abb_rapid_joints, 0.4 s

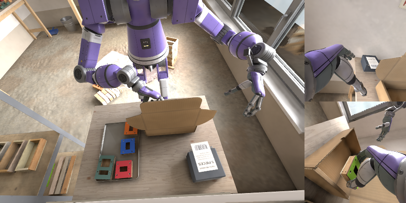R joints 43 33 -57 127 25 -60 -32, 395 17 115, 62 0 -79, 0 100 0, 63, tips 16 9 125, 24 86 126, 7 86 125, -10 43 55. L joints 1 47 28 108 83 -55 19, 435 364 191, 24 -66 -71, -96 -26 -9, 96, tips 15 12 123, 21 -106 124, 4 -106 125, -13 -107 122. Torso joints 497. Base. Camera 743 50 690, -58 -6 -81, 4 99 -10
T_ROB_R: MoveAbsJ [42.6,33.4,-57.1,127.1,24.9,-59.7,-31.5], vmax, fine, tool0;
T_ROB_R: g_MoveTo 62.8;
T_ROB_R: Set_thumb [15.9,8.5,124.7];
T_ROB_R: Set_index [23.8,86.4,125.7];
T_ROB_R: Set_middle [6.8,86.4,125.4];
T_ROB_R: Set_ring [-10.3,43.2,55.2];
T_ROB_L: MoveAbsJ [0.9,47.1,27.6,107.8,83.0,-55.5,18.6], vmax, fine, tool0;
T_ROB_L: g_MoveTo 96.0;
T_ROB_L: Set_thumb [15.0,12.0,123.1];
T_ROB_L: Set_index [21.1,-105.7,124.2];
T_ROB_L: Set_middle [4.0,-106.2,125.3];
T_ROB_L: Set_ring [-12.5,-106.8,121.6];
Set_torso [496.9];
Set_base [0.0,0.0,0.0];

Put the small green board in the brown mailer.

T_ROB_R: MoveAbsJ [37.8,30.0,-60.6,116.1,18.4,-49.2,-33.5], vmax, fine, tool0;
T_ROB_R: g_MoveTo 48.4;
T_ROB_R: Set_thumb [16.8,25.7,123.7];
T_ROB_R: Set_index [23.6,77.6,125.5];
T_ROB_R: Set_middle [6.0,76.4,124.1];
T_ROB_R: Set_ring [-10.3,43.2,55.1];
T_ROB_L: MoveAbsJ [0.9,47.1,27.6,107.7,83.2,-55.5,18.4], vmax, fine, tool0;
Set_base [-0.1,0.0,0.0];
